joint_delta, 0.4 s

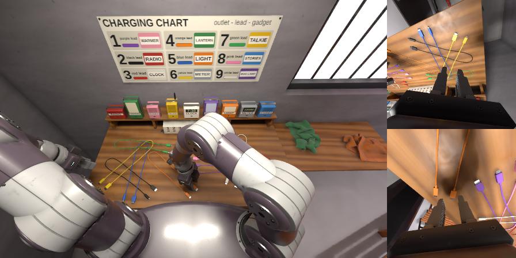R joints -44 21 54 85 -4 36 160, 272 4 871, -16 -22 -96, 93 -37 -7, 33. L joints 56 9 27 109 28 41 -107, 301 420 1026, 24 -20 -95, 49 87 -6, 24. Torso joints 749. Base. Head 0 52. Camera 16 2 1618, 61 0 -79, 0 -100 0

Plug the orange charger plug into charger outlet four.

R500497502504500498500500 L499498500502500501501500 B500500500
